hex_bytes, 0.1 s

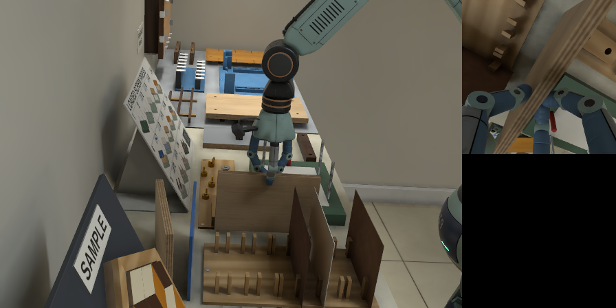R 116 528 1124, 0 100 -1, -3 1 100, 8, tips 0 -17 146, 6 8 142, -6 8 142. Base. Camera 671, 3 40 92, 100 -7 0

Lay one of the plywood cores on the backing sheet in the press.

7C78467938B77F986EEC6800800800800800800800800800800800800
